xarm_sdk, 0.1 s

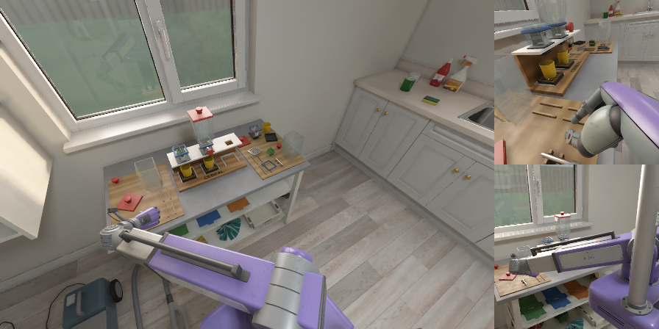R 672 201 88, 70 -5 -71, -9 -100 -2, 0, tips 15 35 122, 16 60 122, 6 36 86, -9 32 78, -18 32 70. Base. Camera 22 125 874, 58 -41 -71, -58 -82 0
arm.set_servo_cartesian([671.8, 200.5, 87.7, -178.8, -44.7, -6.2])
arm.set_gripper_position(0)
arm.move_thumb(15.1, 35.3, 122.0)
arm.move_index(16.1, 60.4, 121.9)
arm.move_middle(5.7, 36.1, 86.3)
arm.move_ring(-8.9, 31.6, 78.4)
arm.move_little(-18.5, 32.2, 69.9)
base.move(0.0, 0.0, 0.0)

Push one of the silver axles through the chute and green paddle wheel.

arm.set_servo_cartesian([668.0, 222.9, 62.9, -179.2, -45.0, -5.8])
arm.set_gripper_position(99)
arm.move_thumb(14.6, 26.6, 122.5)
arm.move_index(15.1, 69.4, 122.9)
arm.move_middle(5.7, 36.2, 86.6)
arm.move_ring(-9.0, 31.5, 78.1)
arm.move_little(-18.2, 32.3, 70.3)
base.move(0.1, 0.0, 0.0)
